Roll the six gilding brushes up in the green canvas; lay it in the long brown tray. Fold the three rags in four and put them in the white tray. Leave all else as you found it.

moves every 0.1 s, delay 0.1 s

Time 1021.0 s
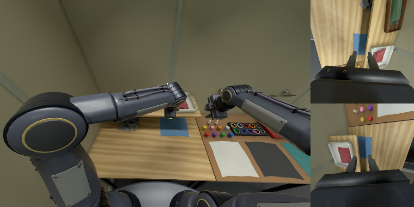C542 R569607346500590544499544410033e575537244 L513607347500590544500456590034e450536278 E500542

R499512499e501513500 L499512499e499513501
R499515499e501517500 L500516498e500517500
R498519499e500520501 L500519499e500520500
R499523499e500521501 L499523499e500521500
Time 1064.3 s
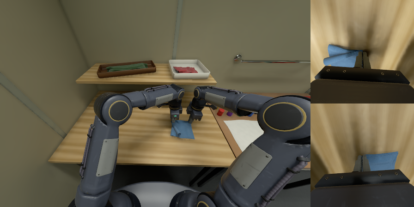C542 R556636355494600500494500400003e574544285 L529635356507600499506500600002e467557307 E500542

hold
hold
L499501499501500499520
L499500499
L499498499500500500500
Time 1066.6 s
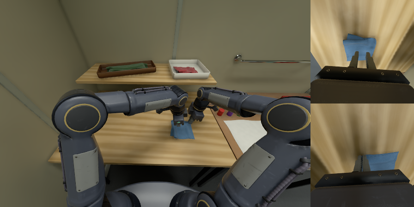C542 R556636354487599501494500400003e576544284 L534621340521596516504482598022e458544292 E500542

R499499500500499502500 L514503483505500497500
R499499499500500502500 L512505487504501498500
R499499499500500502500 L510505489503501498500
L506504493502500498500
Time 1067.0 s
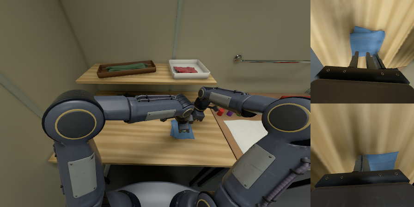C542 R556636354483599501494500400003e577544284 L540623333525594523504475597022e460541287 E500542

L504503496502500499500
hold
hold
hold
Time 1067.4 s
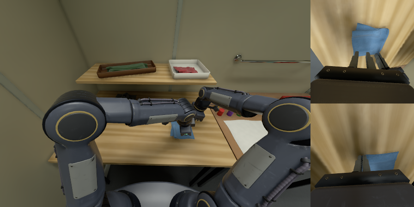C542 R556636354483599501495500400003e577544284 L542624332526593524504474596022e460541286 E500542

L496500500498500501530
L493501502496500503500
L489503504493501505500
L486504505490501507500
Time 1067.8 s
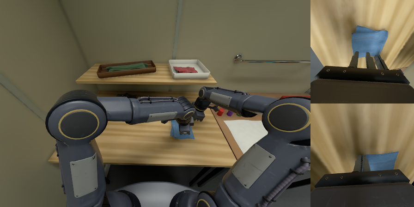C542 R556636354483599501495500400003e577544284 L539625334522596519506479598024e460542289 E500542

L483504507490501508500
L484503506491501508500
L486503505492501507500
L489503504493501505500
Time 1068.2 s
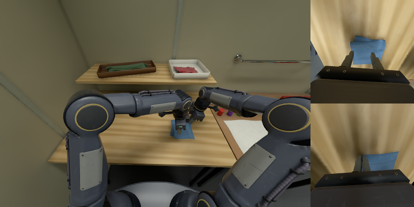C542 R556636354483599501495500400003e577544284 L533627336511599505509494599052e462546295 E500542

L493502502495501503500
L495501501497500503500
hold
hold
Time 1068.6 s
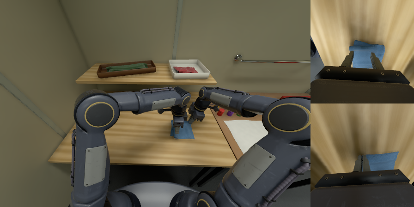C542 R556636354483599501495500400003e577544284 L531628337507600500509500600052e463548297 E500542

hold
L499502499
L498505500500499501500
L497508500500498502500
L496510500500497503500
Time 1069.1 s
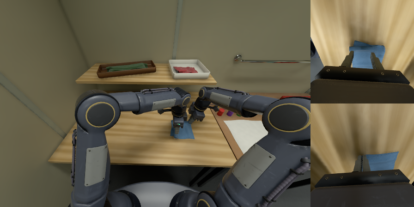C542 R556636354483599501495500400003e577544284 L530629338506600500508500600052e464548297 E500542

L496510499500497503500e507501499
L496510499501498502500
L496509499501499501500
L496507500
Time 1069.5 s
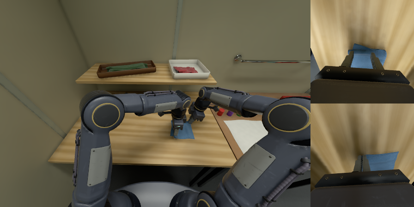C542 R556636354483599501495500400003e577544284 L529633338502600500505500600052e466548297 E500542

L496506500
L496505499
L497504499
L497503500
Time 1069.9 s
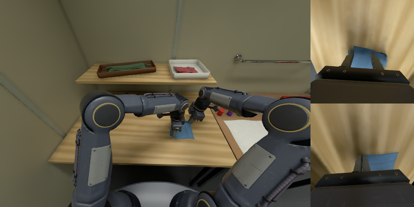C542 R556636354483599501495500400003e577544284 L528637338502600500504499600052e465549298 E500542

hold
L498501499
hold
hold
L499498499
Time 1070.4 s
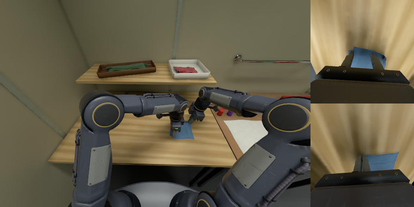C542 R556636354483599501495500400003e577544284 L527637338502600500504499600052e465549298 E500542

L499495499
L499490499
L499488499
L499491499
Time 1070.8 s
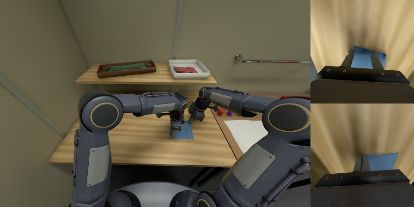C542 R556636354483599501495500400003e577544284 L527634338502600501504499600052e464548297 E500542

hold
hold
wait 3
L500500500
hold
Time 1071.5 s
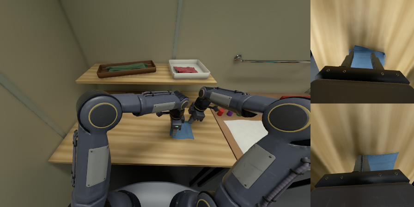C542 R556636354483599501495500400003e577544284 L527633338502600500504499600052e464548297 E500542

hold
hold
L500495501499500500492
L500490505498500499500
L500489516498500498500
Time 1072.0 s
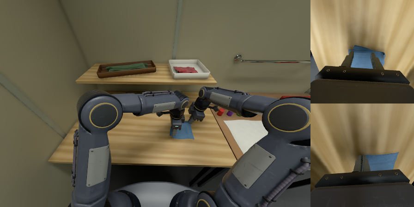C542 R556636354483599501495500400003e577544284 L527632339502600500505500600050e464548297 E500542

L500491526497501498492
L500494528497501498500
L500498526497501498496
L500501521497500499500
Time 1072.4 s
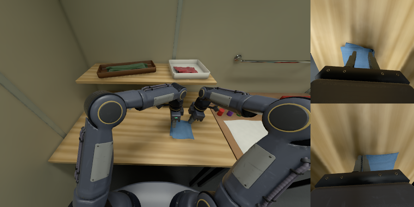C542 R556636354483599501495500400003e577544284 L528629349505600495506505600032e466554304 E500542

L500503516498500500500
L500504511499500500500
L500505508
L500504505499500500500
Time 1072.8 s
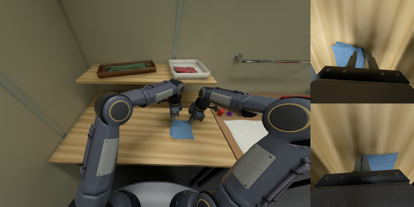C542 R556636354483599501495500400003e577544284 L528630356505600492506508600032e468558308 E500542

L499502502
hold
L499500499
hold
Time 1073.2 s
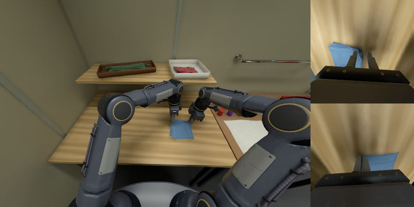C542 R556636354483599501495500400003e577544284 L528632357505599491506509599032e469559309 E500542

hold
L499501498
L499502496
L500504495
L500505495
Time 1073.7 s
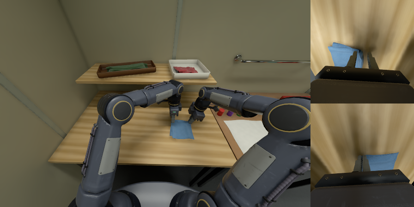C542 R556636354483599501495500400003e577544284 L528633356505599491506509599032e468559309 E500542

L499506496
L499505497
L499505498
L499505499
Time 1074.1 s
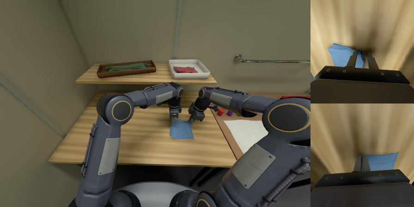C542 R556636354483599501495500400003e577544284 L528635355505599491506509599032e468559309 E500542

L499504500
L499503499
L499502499
hold
